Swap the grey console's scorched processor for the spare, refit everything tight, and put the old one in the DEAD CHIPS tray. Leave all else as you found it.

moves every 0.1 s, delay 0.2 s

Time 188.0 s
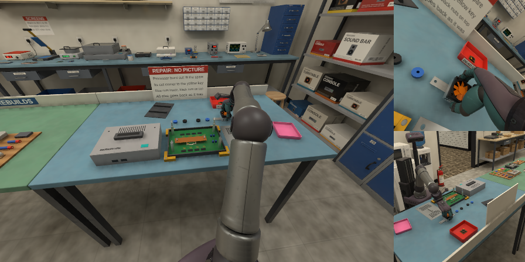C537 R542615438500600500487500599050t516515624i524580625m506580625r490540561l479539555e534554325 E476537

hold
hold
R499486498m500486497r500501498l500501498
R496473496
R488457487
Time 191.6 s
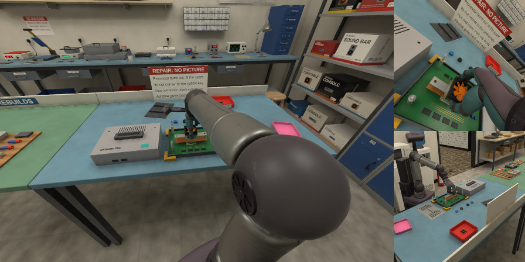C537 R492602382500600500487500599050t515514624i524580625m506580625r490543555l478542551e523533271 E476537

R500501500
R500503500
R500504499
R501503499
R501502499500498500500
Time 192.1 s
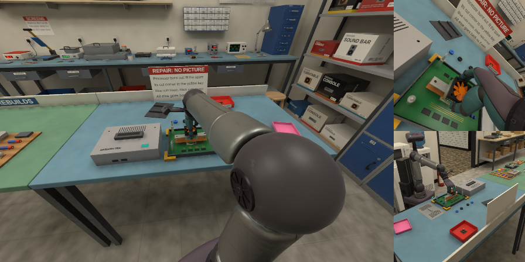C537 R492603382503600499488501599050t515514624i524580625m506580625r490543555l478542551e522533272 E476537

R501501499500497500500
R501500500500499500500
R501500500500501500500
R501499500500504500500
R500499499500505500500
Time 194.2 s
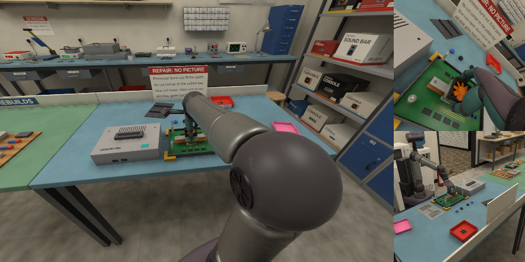C537 R492605382503600499488501599050t515514624i524580625m506580625r490543555l478542551e522533273 E476537

R501506499
R500505499
hold
hold
hold
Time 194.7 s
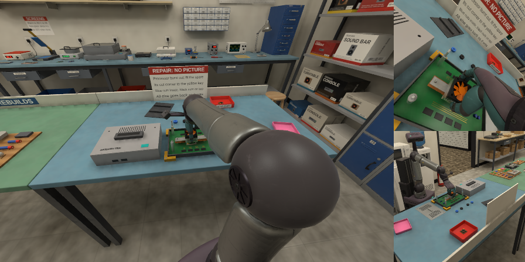C537 R492607382503600499488502599050t515514624i524580625m506580625r490543555l478542551e522533274 E476537

R501499500
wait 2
Rt501514498i499493499m500493498
Rt501500500i500499500m500499500
Rt500498500i500502500m500502500
Rt500496500i500504500m500504500
R501498499t500490500i500511500m500511500r500499502l500499501
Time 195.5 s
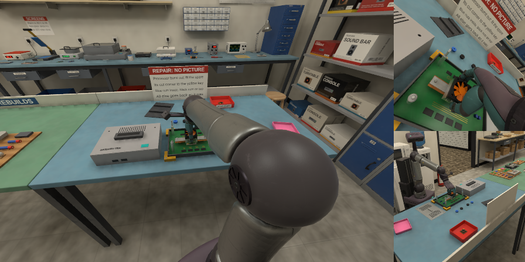C537 R492608382503600499488501599054t515512624i524580625m506581626r490543555l478542551e522533274 E476537

R501496499t500490500i500509500m500509500r501496504l501498505
R501482499t500494500i500505500m500505500r500499505l500499503
R499468502t500499500r500499503l501499506
R492459514t500501500m500499500r500501505l501499504
R484460530500500501500t500507500i500493500m500494500r500499506l501499504
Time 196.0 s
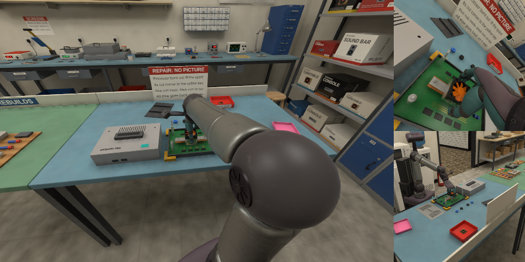C537 R492604382503600499488501599072t515503624i524590625m506590626r490541560l478540555e522533273 E476537

R474470549t500512500i500487500m500488500
R467482562500499501500t500512500i500488500m500488500
R463494569501499501500t500511500i500489500m500488500
R461504571501499502500t500508500i500495500m500494500
R462515570t500502500i500496500m500495500
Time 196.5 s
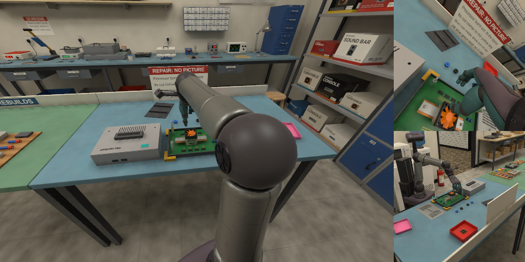C537 R483593400502600499488501599046t515516624i524576625m506577626r490540566l479539559e518536290 E476537

R464526566501500502500t500503500
R471539553i500498500m500497499
R479545538t500511498i499494499m500494498r500500498l500500499
R489537521t500501500i500499500m500501500r500501500l500500501
Ri500501500r500500501
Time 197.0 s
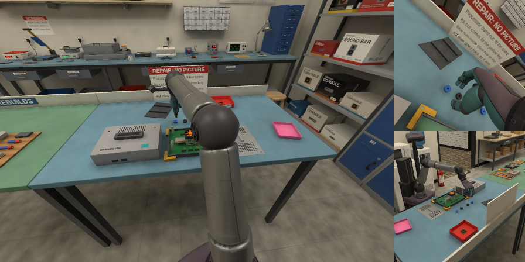C537 R469603423501600499487501599033t515522624i524571625m506570625r490540566l479539559e508547314 E476537

R499508503r500500501
Rm500501500
hold
hold
hold
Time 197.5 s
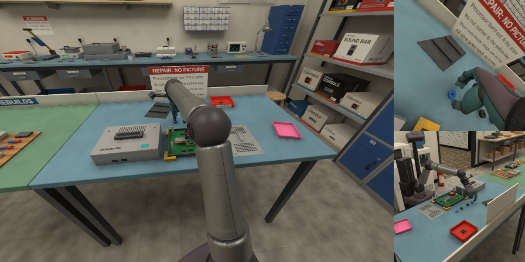C537 R468609426500600500487500599036t515521624i524572625m506572625r490540566l478539560e507549317 E476537

R501508499
R501516499
R501521499
R500519500t500506500i500496500m500495500
R500514500
R500509500i500496500m500495500
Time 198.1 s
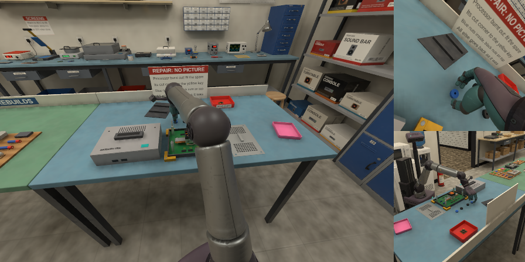C537 R468614426500600500487500599034t515522625i524571625m506571625r490540566l478539560e507549318 E476537

R501505499t500505500i500496500m500495500
Rt500504500i500496500m500495500
Rt500504500i500496500m500495500
Rt500502500i500496500m500499500
Rt499500500i500495500m500501500
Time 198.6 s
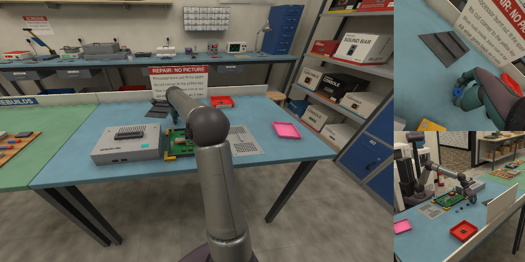C537 R468616426500600500487500599021t515529625i524565625m506564626r490540566l478539560e507550318 E476537

Rt500508497i500497499m500496498r500500499l501500499
Rt501517495i499494498m500492497r500500497l501500497
Rt502524492i498491497m499489496
Rt502519494i498492497m499492497r500500497l501500497
Rt502519494i498491497m499491497r500500497l501500497
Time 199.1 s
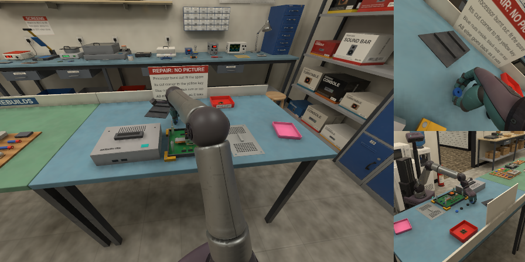C537 R468616426500600500487500599017t515531624i524564625m506563625r490540564l479539558e507550318 E476537

hold
Ri499490497r500500497l500500498
Rt502519493m500491496r500500497l500500498
Rt502520493l500500498
Rr500501497l500501498
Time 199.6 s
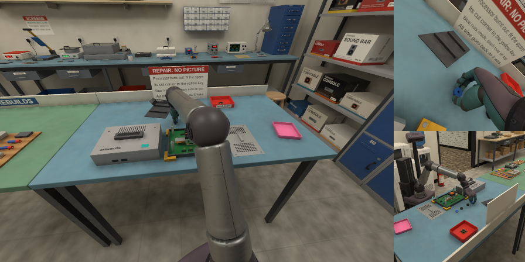C537 R468616426500600500487500599017t515531624i524564625m505563625r490540560l479539554e507550318 E476537

hold
R500498499
R501487498501499500500r499501499l500501499
R501473496501497500500
R503455486501490501500
R505445474500482501500r500502499l500501499
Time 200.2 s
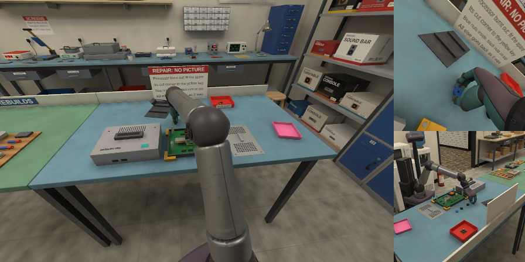C537 R468615426500600500487500599016t516532624i524564625m505563625r490541557l478541552e507549317 E476537

R508442459500473500500
R510445448500466500500
R511454439500459500500
R512462434500455500500
R513475429500451500500
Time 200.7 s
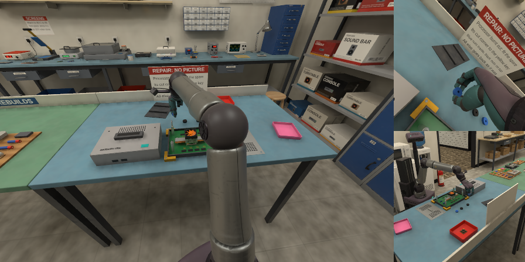C537 R470595414500600500459500591016t516532624i524564625m505563625r490543556l478542551e518541306 E476537

R513489428499451500500
R512512433499454500500
R510532443499461501500
R507547460499472501500
R504551476499484501500t501519493i498489496e509500500
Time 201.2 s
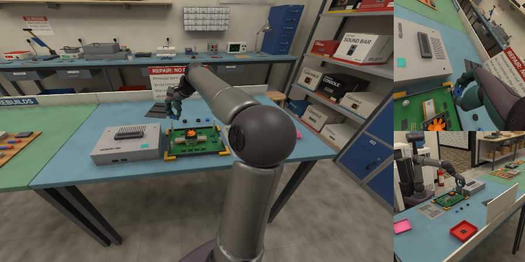C537 R475590388501600501413500550016t516532624i524564625m505563625r490543556l478542551e527536292 E476537

R502539489
R502523495500497500500
R501509498500499500500
hold
hold
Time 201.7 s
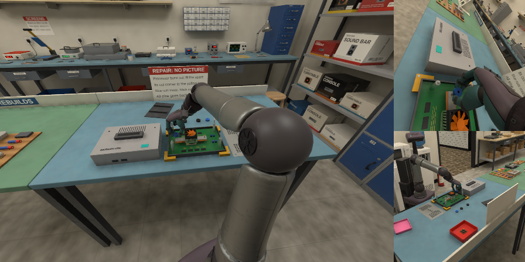C537 R476605380500600500405500532016t516531624i524563625m505562625r490543556l478542551e530536292 E476537

R501500499
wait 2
R501499499
hold
R501500499
R501500498
R501501499
R501501500
R501502500
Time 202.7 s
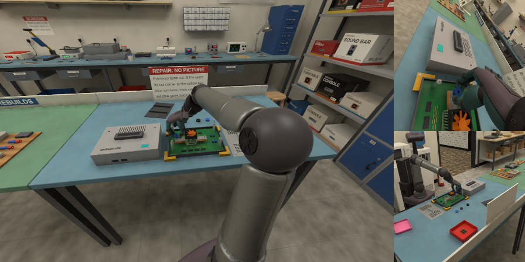C537 R476605380500600500405500532016t516531624i524563625m505562625r490543556l478542551e530536292 E476537

R502502500
R502502498t500519494m501491496
hold
R501501497
R501501497
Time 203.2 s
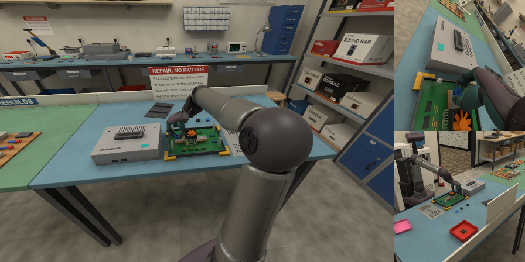C537 R476606380500600500405500532017t515531624i524563625m507563625r490543556l478542551e530536292 E476537

R500501497
R499501498
R499501499
R499501500t504520493i498490497
R500501501
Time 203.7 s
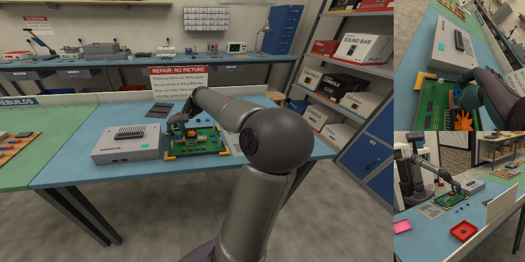C537 R476607379500600500405500532017t513531624i524563625m507563625r490543556l478542551e530536292 E476537

hold
hold
R501500499
hold
hold
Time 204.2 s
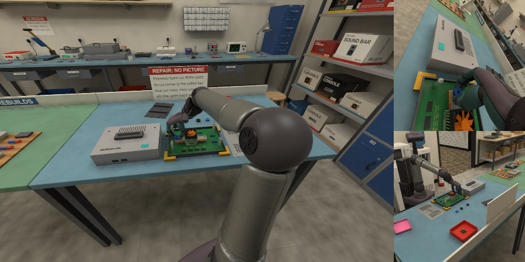C537 R476607380500600500405500532017t515531624i524563625m507563625r490543556l478542551e530537292 E476537

R501499499
hold
hold
R501500499
R501502499
R501503499
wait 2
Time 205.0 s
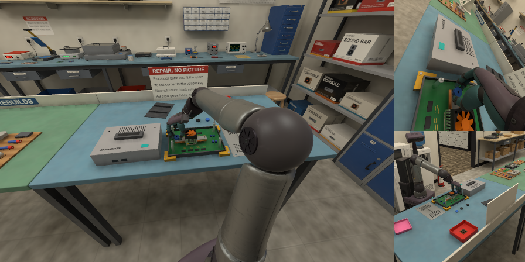C537 R476608380500600500405500532017t515531624i524563625m507563625r490543556l478542551e530537292 E476537

Rt504520493
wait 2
R500501499500501500500
R500501499500505500500
R500501498500523500500
R500501498500543500500
R499501498500554500500
R499501498500555500500
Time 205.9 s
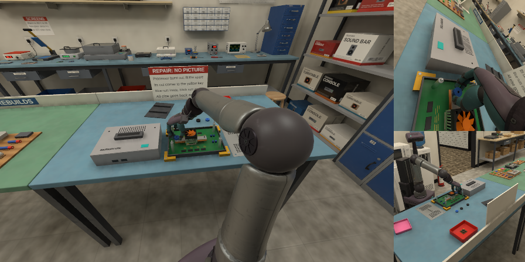C537 R476608380500600500409500542017t515531624i524563625m507562624r490543556l478542551e528535288 E476537

R499501498500552500500
R499501499500549500500
R499501499501548500500
R499501499501547500500
R499501499501549500500
